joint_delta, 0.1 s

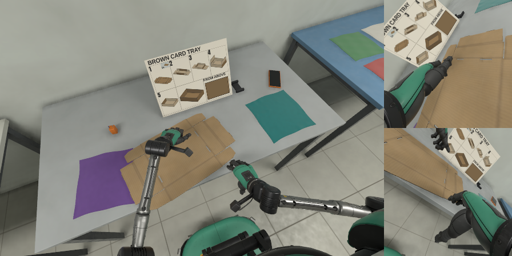R joints 7 44 -52 134 -10 -78 65, 338 -104 841, 10 0 -99, 99 1 10, 96, tips 15 -10 123, 21 105 124, 4 105 125, -12 106 122, -28 103 103. L joints 34 20 -32 88 34 -68 -2, 558 83 869, 0 -1 -100, -84 54 0, 0, tips 64 -96 80, 23 -80 105, 5 -84 111, -13 -78 106, -31 -68 91. Torso joints 313. Base. Camera 201 111 1601, 49 -15 -86, -34 -94 -4

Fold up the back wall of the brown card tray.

R516518495502539538454479t500517501i500489501m500488500r500489500l500492504 L513483496473471504526500t500500499i500500500m500500500r500500500l500500500 B500500500
